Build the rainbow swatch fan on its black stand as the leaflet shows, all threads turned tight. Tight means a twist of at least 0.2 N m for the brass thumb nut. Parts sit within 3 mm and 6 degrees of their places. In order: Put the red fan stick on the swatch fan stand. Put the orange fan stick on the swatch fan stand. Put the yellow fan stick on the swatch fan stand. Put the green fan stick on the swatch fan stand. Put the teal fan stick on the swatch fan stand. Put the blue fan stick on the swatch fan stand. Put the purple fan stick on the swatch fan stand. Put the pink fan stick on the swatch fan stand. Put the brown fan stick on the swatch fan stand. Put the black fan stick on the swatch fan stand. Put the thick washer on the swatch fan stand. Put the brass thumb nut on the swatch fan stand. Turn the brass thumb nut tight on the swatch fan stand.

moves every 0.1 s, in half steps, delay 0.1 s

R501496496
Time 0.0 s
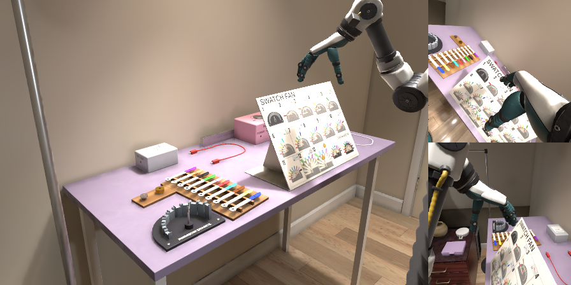C521 R580552513500600500411500546096t515488623i521606624m504606625r487607622l472604602e652562513

R501490496
R502476498e505478503
R500460498e506462501
R500448498e506448501
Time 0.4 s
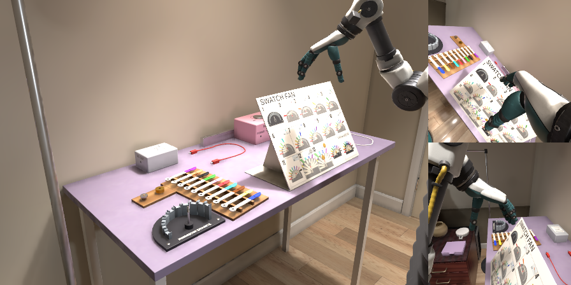C521 R580548513500600500411500546096t515488623i521606624m504606625r487607622l472604602e651559513

R501452496e508452498
R501466496e510464500
hold
hold
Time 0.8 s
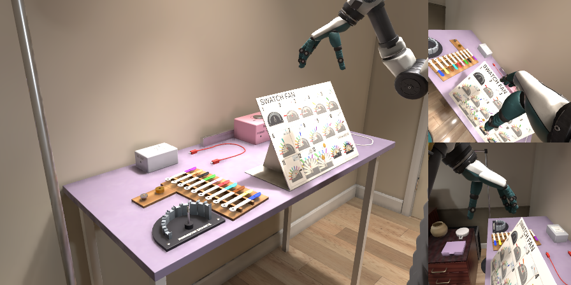C521 R580541513500600500411500546096t515488623i521606624m504606625r487607622l472604602e652551513

hold
hold
hold
hold
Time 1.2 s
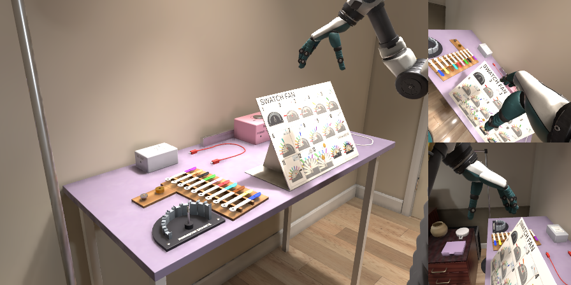C521 R580541513500600500411500546096t515488623i521606624m504606625r487607622l472604602e652552513

B500500502
B501498508
B503497517
B505495525
B506493533
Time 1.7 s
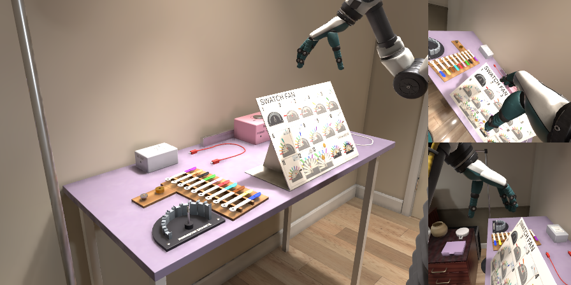C521 R576541511500600500410500543096t515488623i521606624m504606625r487607622l472604602e647552514

B508492541
B509491549
B510490555
B511489561
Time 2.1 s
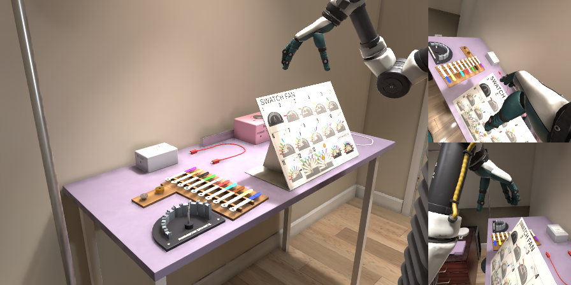C521 R562541505500600500405500531096t515488623i521606624m504606625r487607622l472604602e631552516

B513487567
B514486572
B514486576
B515486579
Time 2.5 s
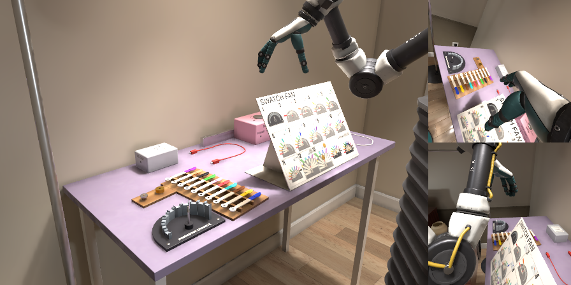C521 R543541491500600500401500511096t515488623i521606624m504606625r487607622l472604602e607552516

B516485582
B516485583
B516485584
B516485583
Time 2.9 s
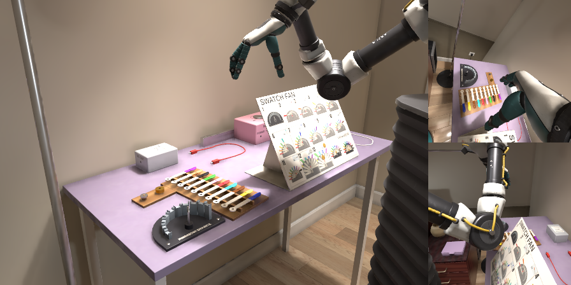C521 R524541469500600500401500486096t515488623i521606624m504606625r487607622l472604602e580552509

B515484582
B515485580
B515486578
B514487574
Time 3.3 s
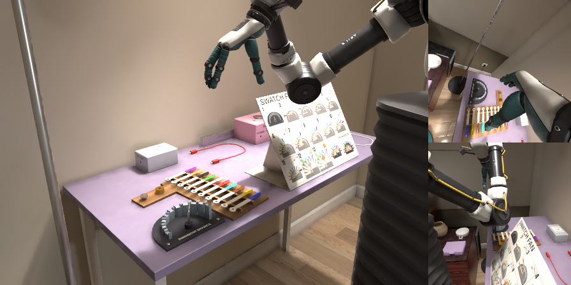C521 R511541444500600500407500463096t515488623i521606624m504606625r487607622l472604602e555552496

B513487569
B512488565
B511489558
B509490551
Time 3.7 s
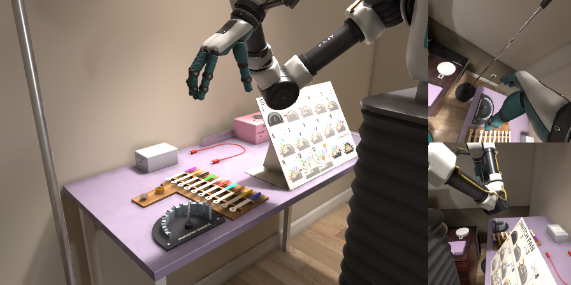C521 R505541420500600500417500445096t515488623i521606624m504606625r487607622l472604602e539552481

B508491545
B507493537
B505495529
B503496520
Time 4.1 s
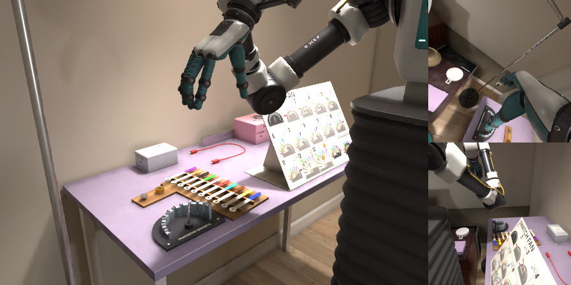C521 R503541406500600500424500435096t515488623i521606624m504606625r487607622l472604602e530552471

B502498512
hold
hold
hold
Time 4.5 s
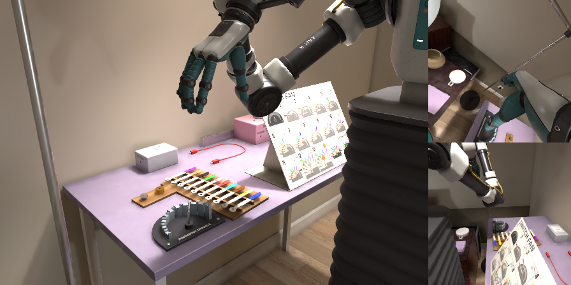C521 R504541402500600500426500432096t515488623i521606624m504606625r487607622l472604602e529552470

hold
hold
E497500
E480501
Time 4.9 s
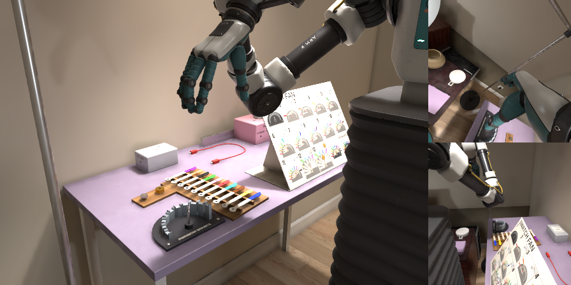C521 R504541402500600500426500432096t515488623i521606624m504606625r487607622l472604602e529552470

E452503
E418505
E387506
E365507
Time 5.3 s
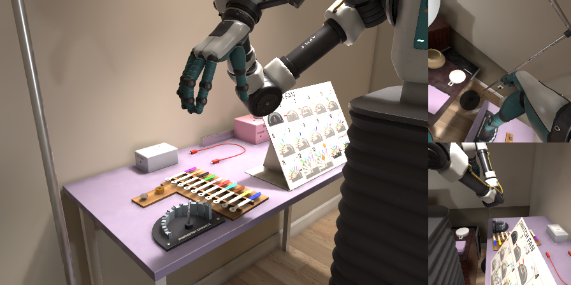C521 R504541402500600500426500432096t515488623i521606624m504606625r487607622l472604602e529552470

E353508
E353508
E365507
E389506
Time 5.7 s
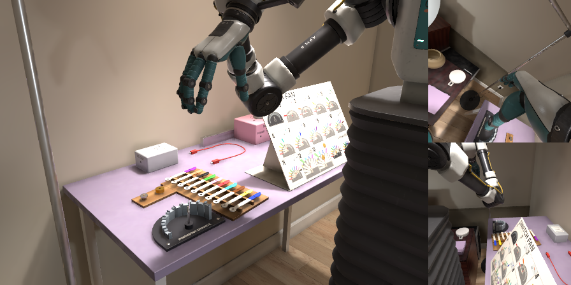C521 R504541402500600500426500432096t515488623i521606624m504606625r487607622l472604602e529552470

E422504
hold
hold
hold
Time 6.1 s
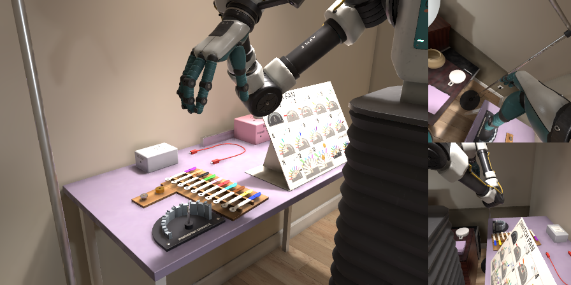C521 R504541402500600500426500432096t515488623i521606624m504606625r487607622l472604602e529552470

hold
hold
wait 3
Ri498500500m500487500r500495501
Ri496500500m500461491r500472499l501485506
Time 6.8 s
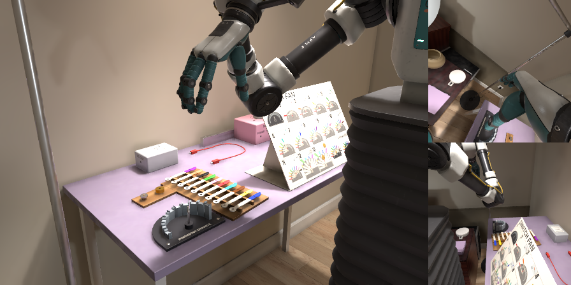C521 R504541402500600500426500432096t515488623i521606624m504604625r487606622l472604602e529552470

Ri495500500m501443468r501440477l505454502
Rm502452453r502441452l507436478
Ri498500500m502476459r504464447l506451454
Rm501494478r502491466l504479458
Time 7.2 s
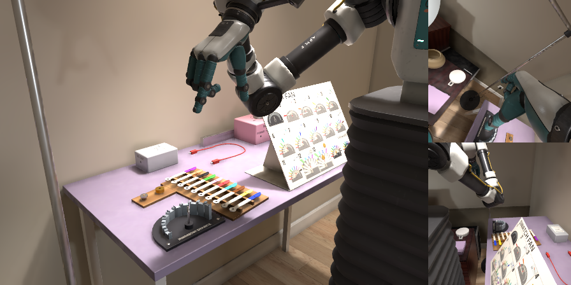C521 R504541402500600500426500432071t515488623i516604624m506544582r490540579l478540584e529552470

Rl501499476
Rl501501495
Rt500509501i499491501r500500499l501501497
R504494499t500512501i499489501
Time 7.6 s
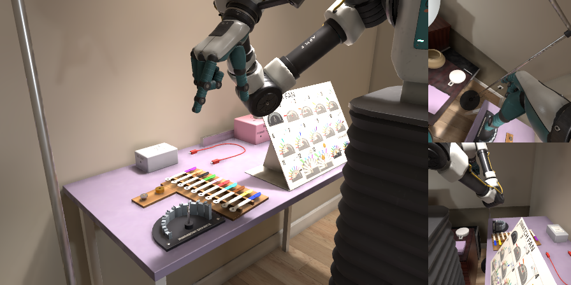C521 R504541402500600500426500432069t515489623i515603624m506544575r490540567l479538562e529552470

Rt500513501i500487501
Rt500512500i500487500l500500499
Rt500513500i500487500
Rt500513500i500488500
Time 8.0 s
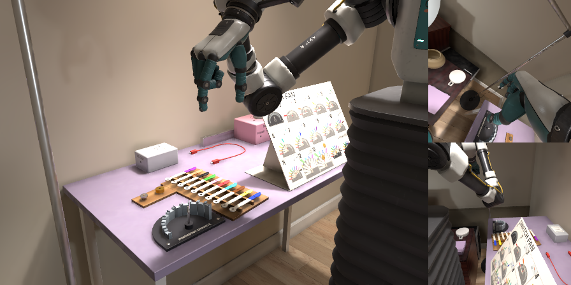C521 R504541402500600500426500432044t515506624i515585625m506544575r490540566l479539560e529552470

Rt500512500i500488500
Rt500511500i500488500
Rt500509500i500489500
R504496499t500509500i500495500
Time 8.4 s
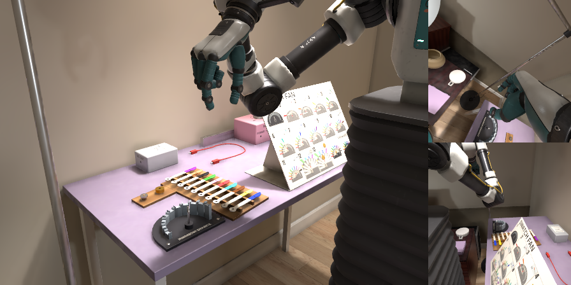C521 R504541402500600500426500432023t515520624i515571625m506544575r490540566l479539560e529552470

R506494497t500499500
Rt501505499i501492499m500500499r500500499l500500499
Rt500503500i500497500l501500500
R504496499t501510498i501492498m500500499l500500499
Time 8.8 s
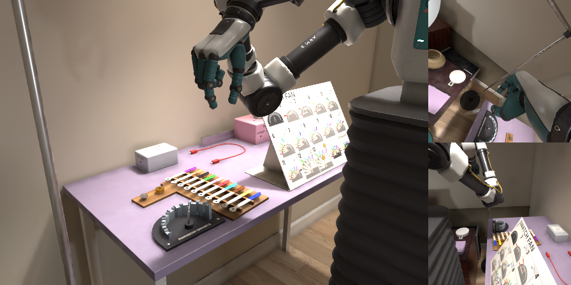C521 R504540402500600500426500432015t516525624i516565625m506544574r490540566l479539559e529552469

Rt499502500i499502500m500500501l501500500
Rm500500501
Rt499497501i499504501l500500501
R504496497498500500500
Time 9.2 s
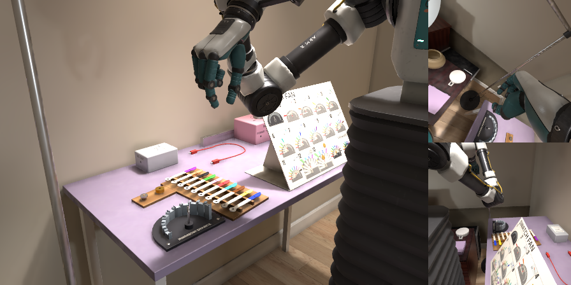C521 R504540402500600500426500432013t515527624i515567625m506544575r490540566l479539559e529552469

R505496493496500499500
R504496489494502499500
R505498485489502498500
R507496481487502496500
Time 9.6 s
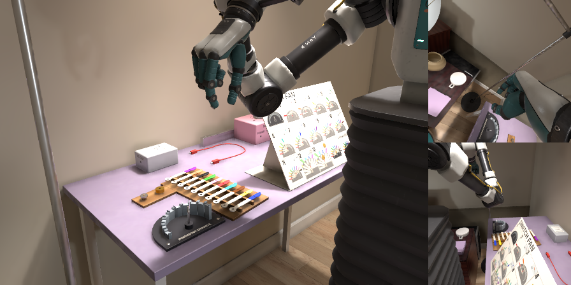C521 R504540400501600496426498433014t515526624i515567625m506544575r490540566l478539560e529552469

R508496476483502497500
R509494470481502495500
R510494468477504494500
R512492463474504490500
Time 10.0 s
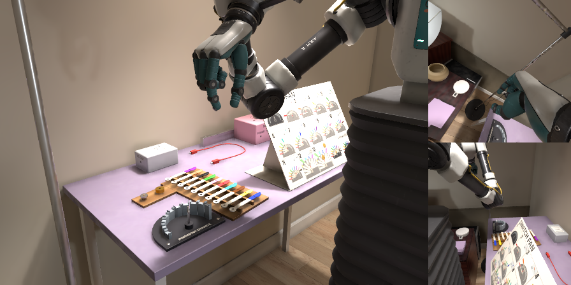C521 R506540394505598483425492435014t515526624i515567625m506544575r490540566l478539560e531554469

R513490461470504489500
R515486459467504488500
R517482458465506484500
R519480458462506482500
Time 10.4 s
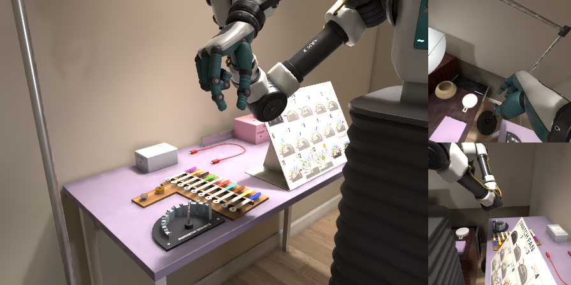C521 R508537386512592462422486440014t515526624i515567625m506544575r490540566l478539560e533556470

R519476458460506479500
R521470458457506475500
R521466458454506472500
R522462462452506468500
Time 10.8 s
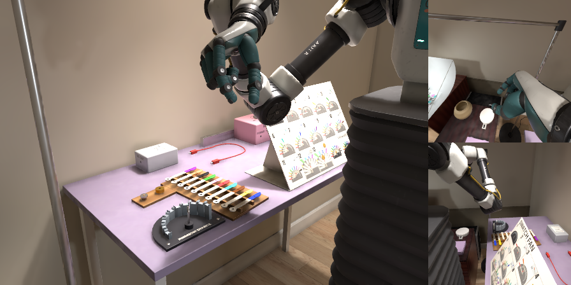C521 R512532376524574438417483448014t515526624i515567625m506544575r490540566l478539560e536559471

R518456466449508465500
R515452473446508461500
R515448479445506457500
R510444486443506453500
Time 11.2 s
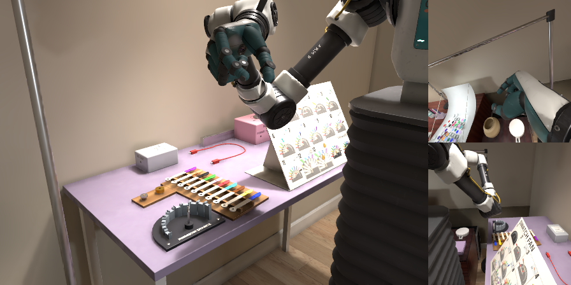C521 R515522370536540416410489457014t515526624i515567625m506544575r490540566l478539560e540562473

R503440493442506449500
R496440503441506446500
R488440514439504444500
R480442524437504442500
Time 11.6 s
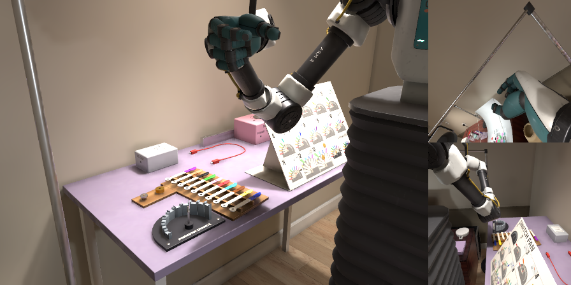C521 R514508370538490408408506461014t515526624i515567625m506544575r490540566l478539560e544566476

R470446536436504438500
R462454548434504437500
R453462557432504437500
R447472568429504436500
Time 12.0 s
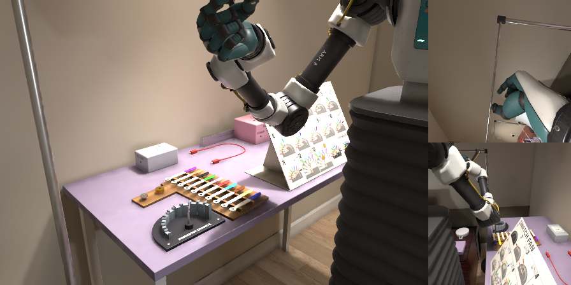C521 R506497380520439423414527456014t515526624i515567625m506544575r490540566l478539560e550569479

R441484578429504436500e531516517
R436498587427506436500e530514519
R434512595426508438500e531514517
R433528602424508441500e533514516
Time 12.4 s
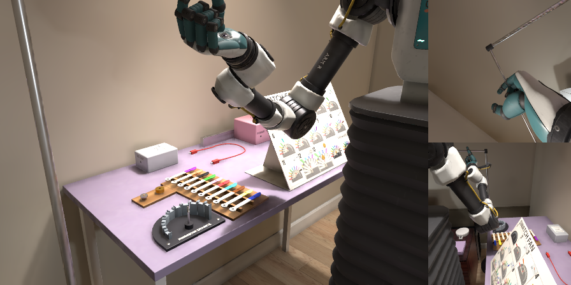C521 R493495395489411456425537445014t515526624i515567625m506544575r490540566l478539560e554572481

R436544607425510444500
R441560612423514445500
R449574613424516449500
R457586613422520453500
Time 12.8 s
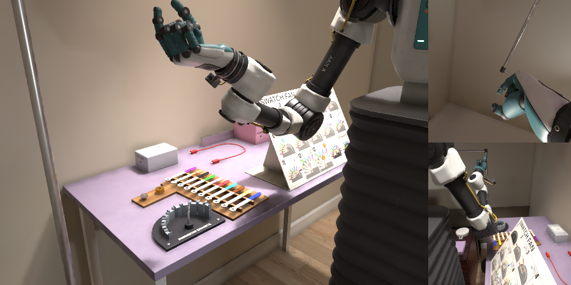C521 R479505419453412504434532432014t515526624i515567625m506544575r490540566l478539560e561574485

R468596614425524457500
R478606616424526461500
R489610610423530465500
R498610602419532468500
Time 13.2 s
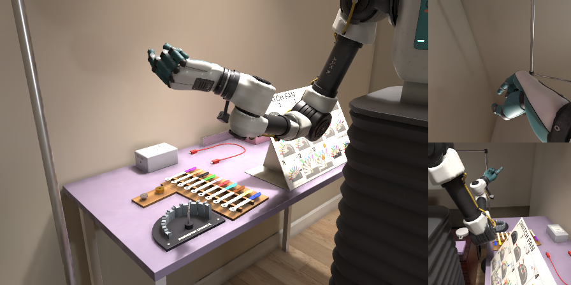C521 R471529447436448557429512431014t515526624i515567625m506544575r490540566l478539560e569576489

R504612591415532471500
R510612575416532476500
R510606557420528482500
R509596539422526486500
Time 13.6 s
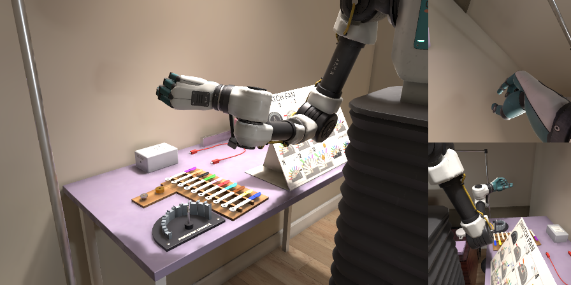C521 R473554464446500584416490446014t515526624i515567625m506544575r490540566l478539560e572577488

R509588527427524489500
R510582521431526492500
R513578516436528493500
R516572511442530494500
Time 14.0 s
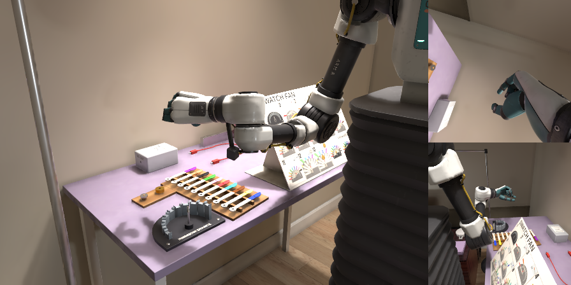C521 R475573469462543582408475470014t515526624i515567625m506544575r490540566l478539560e573577488

R520566509446530494500
R521562506450530495500
R521558506455530496500
R521552504460530495500
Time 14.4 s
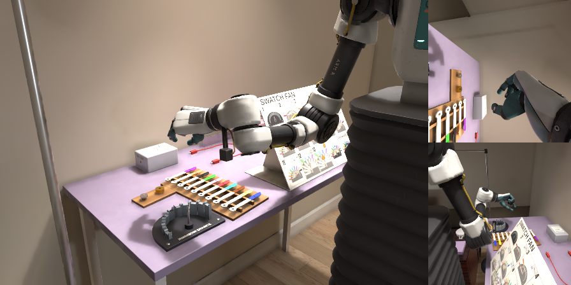C521 R480587471479571567404473499014t515526624i515567625m506544575r490540566l478539560e573578487

R521546502465530496500
R520540500469528497500
R520536498473526497500
R520532498477524496500
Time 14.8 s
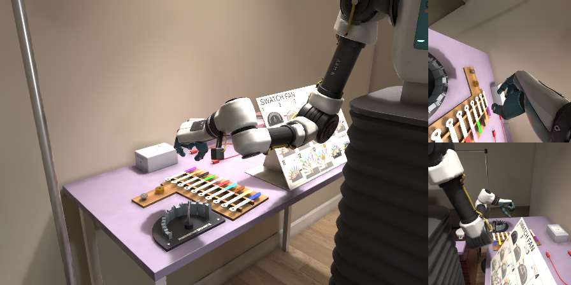C521 R484596471491584554405477521014t515526624i515567625m506544575r490540566l478539560e573577487

R518528499479522498500
R516524499482520499500
R514520499486518499500
R512516500487516498500
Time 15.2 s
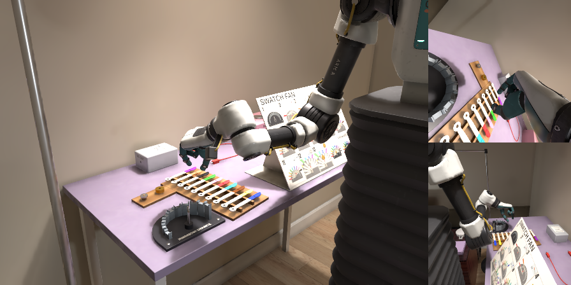C521 R488603470501591542409483539014t515526624i515567625m506544575r490540566l478539560e573578488

R510512498489514498500
R508508499492510499500
R506504499496508499500
R504502499
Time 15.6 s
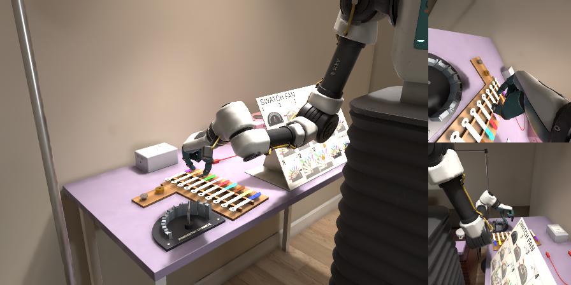C521 R489605470505593536413486547014t515526624i515567625m506544575r490540566l478539560e573577488

hold
R502498498
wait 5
R500498498
hold
hold
hold
R512506512498506500500t500505500i500496500
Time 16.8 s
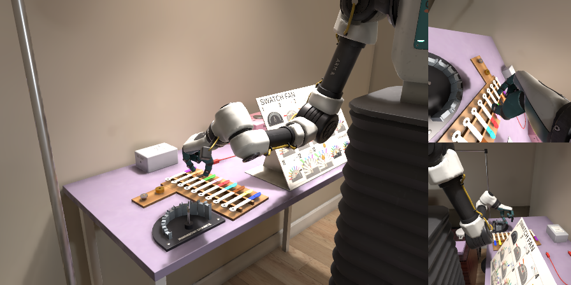C521 R489606470505593536413487547014t515526624i515567625m506544575r490540566l478539560e572577487

R524516530496512499500
R540530552493520495500i500496500
R551540566491526494500t500503499i500497499m500500499l501500499
R553542570489528496500t501509498i501491498m500500497r500501498l501500498
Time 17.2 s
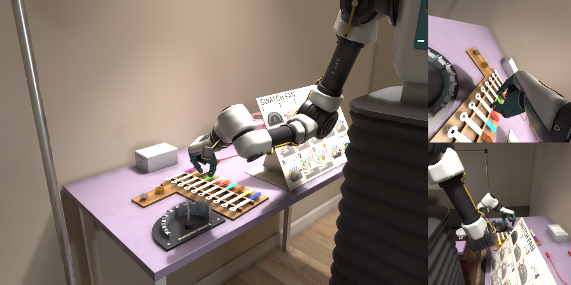C521 R494610477510594532418490556008t515531624i515563625m506544575r490540566l478539560e574576493

R548538564491526497500t500502499i500497499m500500499r500501500l500500499
R534534545493518497500t501507498i501493498m500500498r500501499l500500499
R520526523496510499500t499496501i499504501m500500502r500500502l500500501
R509516506t500501500i500499500m500500501r500499500l501500500
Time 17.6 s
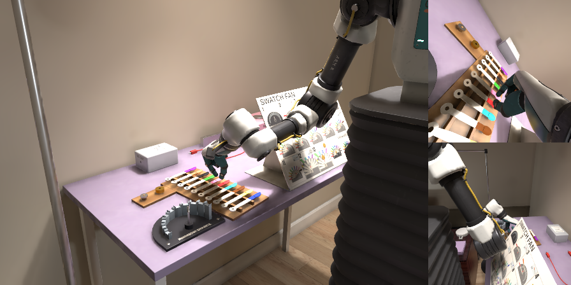C521 R503619489516596524427495568000t516537622i516557623m506544572r490541565l479539559e578572508

Rt501505499i501495499m500500498r500500497l501501498
Rt500497501i500503501m500500501r500500501l500500501
Rl500500501
Rt499493502m500500502r500500502
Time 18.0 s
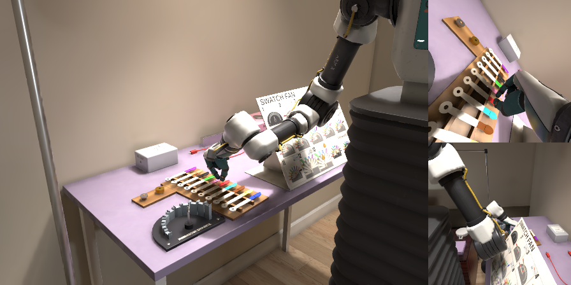C521 R504620489516596524427495569002t515535624i516559625m506543574r490540566l479539559e579572509

hold
hold
R500508498502500498500
R502520498
R502524498
